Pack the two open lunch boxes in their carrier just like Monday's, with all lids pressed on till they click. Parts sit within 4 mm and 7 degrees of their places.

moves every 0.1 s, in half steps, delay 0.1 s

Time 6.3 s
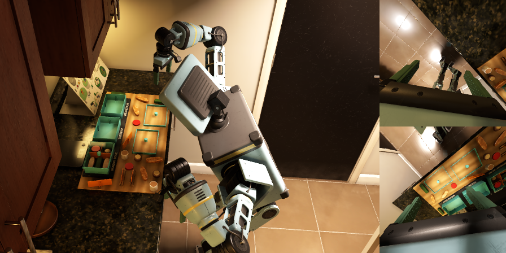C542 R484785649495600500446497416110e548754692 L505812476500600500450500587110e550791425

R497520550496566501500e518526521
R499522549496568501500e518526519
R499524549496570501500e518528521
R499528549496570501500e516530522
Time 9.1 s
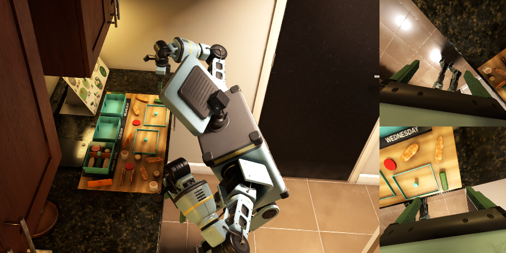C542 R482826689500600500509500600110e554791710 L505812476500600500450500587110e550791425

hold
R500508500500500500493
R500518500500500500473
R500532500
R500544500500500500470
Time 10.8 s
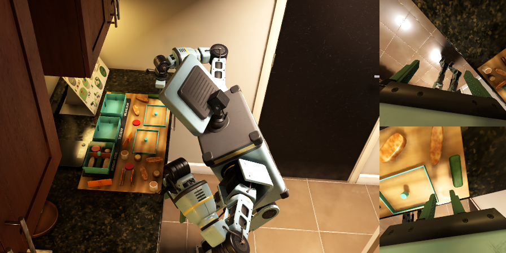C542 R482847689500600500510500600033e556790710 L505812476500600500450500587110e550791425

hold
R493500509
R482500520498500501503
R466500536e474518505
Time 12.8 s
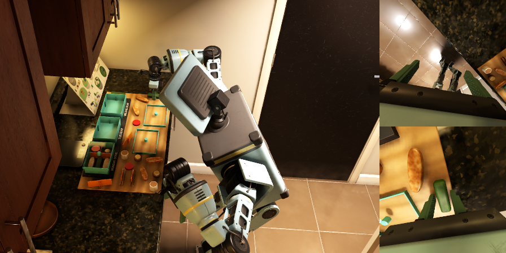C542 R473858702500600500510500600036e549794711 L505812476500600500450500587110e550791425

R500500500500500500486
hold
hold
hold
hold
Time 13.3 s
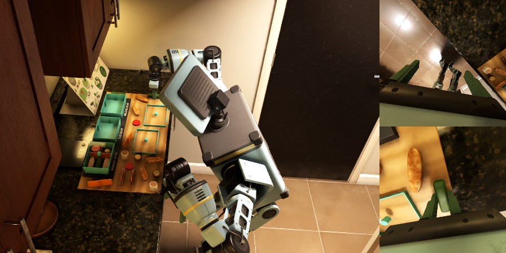C542 R473858702500600500510500600023e549794711 L505812476500600500450500587110e550791425

hold
R500476500
R499448496500498500500
R489428481500490500500e488512502
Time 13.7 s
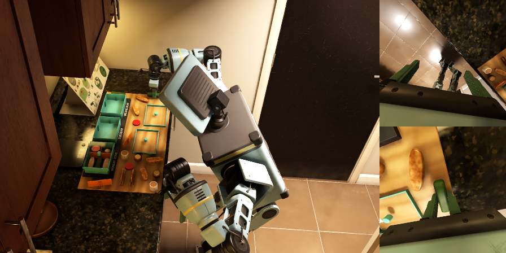C542 R473853702500600500509500600023e549793711 L505812476500600500450500587110e550791425

R474426458500478500500
R455444429500462500500
R439470405500448500500
R433490393500442500500
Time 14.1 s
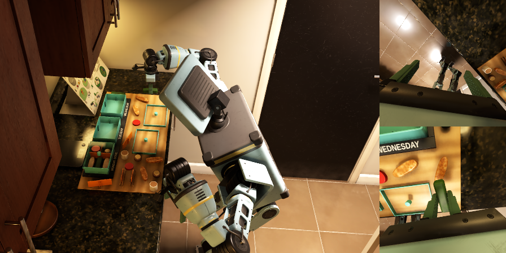C542 R464841688500600500483500599023e536801711 L505812476500600500450500587110e550791425

R432498391500442500500
R432500391500442500500
R432500391500442500500e383548449
R432500391501442502500e394514443
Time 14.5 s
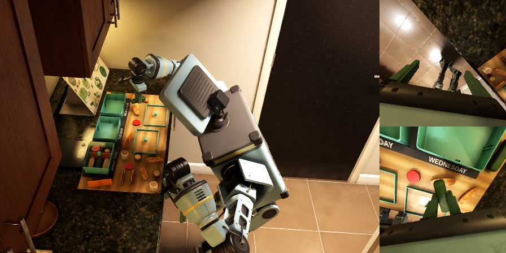C542 R449841664501600499443501582023e510815703 L505812476500600500450500587110e550791425

R432498391501442502500e403490440
R434500390500442500500e410476435
R432500391500442500500e417462430
R432500391498442501500e423464424
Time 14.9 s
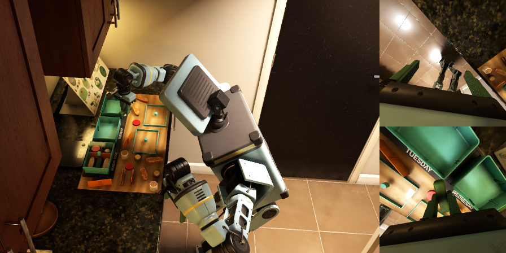C542 R434841641501600500414500550023e490810688 L505812476500600500450500587110e550791425

R435500392498442501500e430466419
R437504398498446501500e437476415
R443508410499452503500e447488419
R459516436499466503500
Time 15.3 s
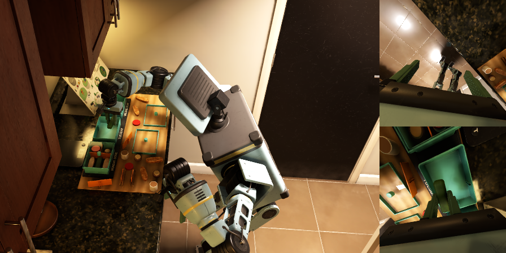C542 R421841619500600500401500513023e476804670 L505812476500600500450500587110e550791425

R478522463500482500500
R491512486498492501500
hold
hold
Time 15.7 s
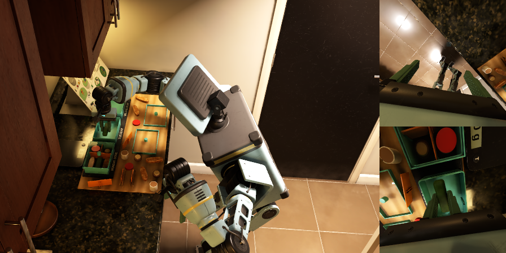C542 R418844614500600500400500503023e473805666 L505812476500600500450500587110e550792425

R500500500
R500502500
R497506503500502500500
R494516507
R496538506500502500500
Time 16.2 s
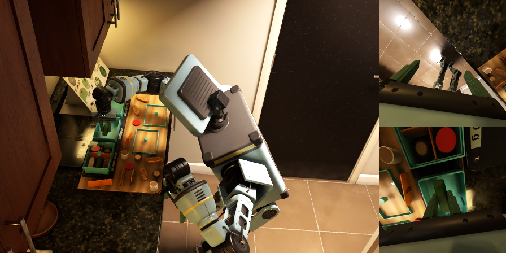C542 R418845615500600499400500504023e473806666 L505812476500600500450500587110e550792425

R499556503
R500552500
R500536500
R500518500
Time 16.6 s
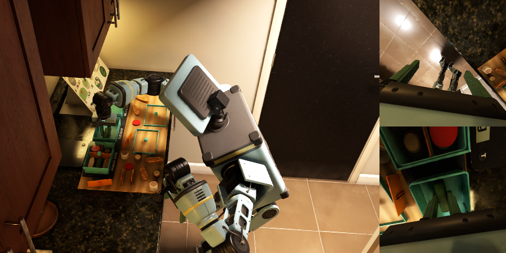C542 R417855615500600500400500505023e474811667 L505812476500600500450500587110e550792425

hold
hold
R500500500500500500510
hold
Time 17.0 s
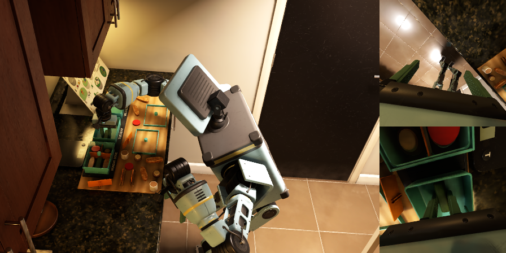C542 R417857615500600500400500505023e474811667 L505812476500600500450500587110e550792425

hold
hold
R500498500
R500488500
R500476500
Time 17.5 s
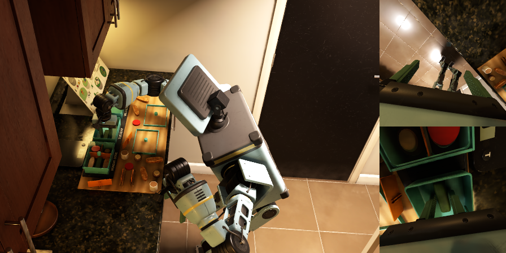C542 R417856615500600500400500505033e474811667 L505812476500600500450500587110e550792425

R500456500
R500444500
R500452500
R506470498499500498506
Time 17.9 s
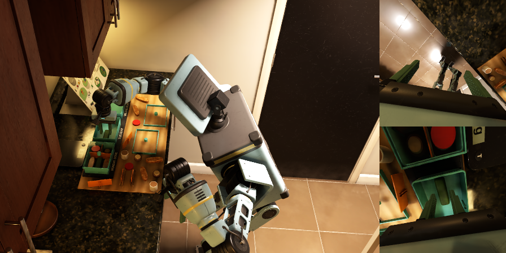C542 R417847615500600499400500505033e473807666 L505812476500600500450500587110e550792425

R525476487500498500500
R550474473502496499516
R578480456500492500500e507486512
R597488445500490500511e510476516 Le503494501
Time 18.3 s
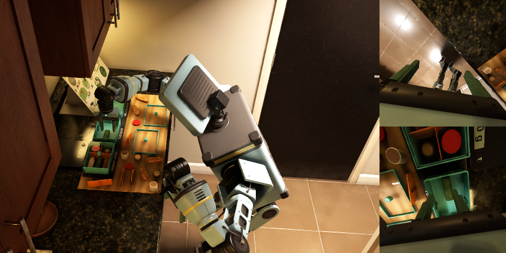C542 R424841611500600500400500503050e474804668 L505812476500600500450500587110e550792425

R607498444500490500500e509480512
R608500441499490498511
R608504441499490498500
R608504439499490498511
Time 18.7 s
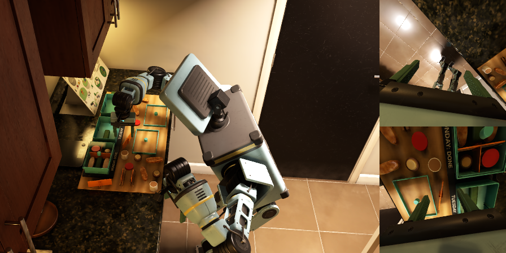C542 R447840598500600500400500495072e475802668 L505812476500600500450500587110e551791425

R608502441499490498500
R605504442499490498508
R595516446499490498500
R581528453499492498500e482500458
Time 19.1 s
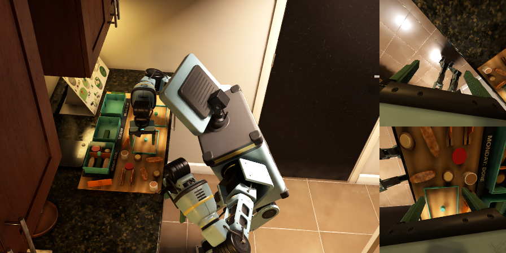C542 R469841586500600499401500488091e471802661 L505812476500600500450500587110e551791425

R553534470
R525528487500498500500
R508518497
R502506499
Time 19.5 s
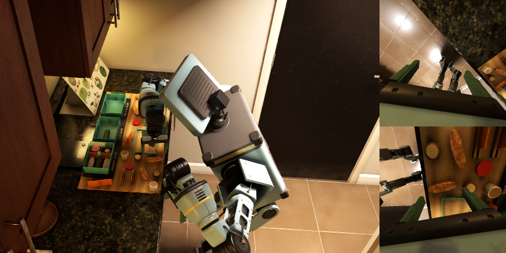C542 R479847580500600500401500485091e469803656 L505812476500600500450500587110e550791425

hold
hold
R499514496
R495528493500502500500
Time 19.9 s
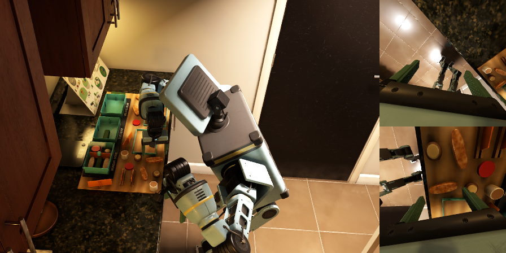C542 R479848580500600499401500485091e469804656 L505812476500600500450500587110e550791425

R496542495
R499546498
R502536499
R500522500
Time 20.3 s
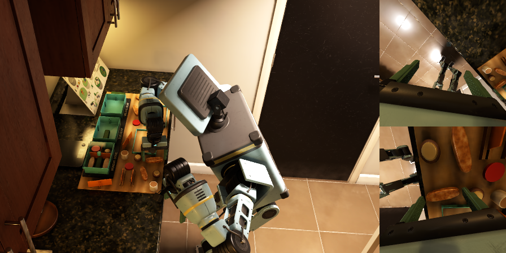C542 R479857579500600500401500485091e469809656 L505812476500600500450500587110e550791425

R500510500
hold
hold
R500500500499500498497
R500500500499500498496
